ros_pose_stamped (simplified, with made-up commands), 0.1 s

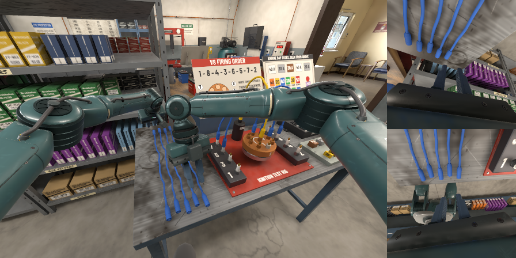R 357 -23 1008, -37 -17 -92, 45 -89 -1, 23. L 725 181 976, 48 26 -84, -48 87 0, 23. Base. Camera 118 -5 1342, 83 -4 -55, -5 -100 0
right_pose: {position: {x: 0.3574, y: -0.0229, z: 1.0083}, orientation: {x: 0.952, y: 0.227, z: -0.202, w: 0.042}}
right_gripper: {position: 0.0233}
left_pose: {position: {x: 0.7247, y: 0.1811, z: 0.9758}, orientation: {x: -0.240, y: 0.928, z: 0.071, w: 0.277}}
left_gripper: {position: 0.0232}
base: {forward: 0.0000, left: 0.0000, turn_left: 0.000}

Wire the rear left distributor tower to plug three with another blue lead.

right_pose: {position: {x: 0.3377, y: 0.0230, z: 0.9899}, orientation: {x: 0.953, y: 0.180, z: -0.240, w: 0.034}}
left_pose: {position: {x: 0.7469, y: 0.1902, z: 0.9730}, orientation: {x: -0.184, y: 0.923, z: 0.065, w: 0.332}}
base: {forward: 0.0000, left: -0.0001, turn_left: 0.000}
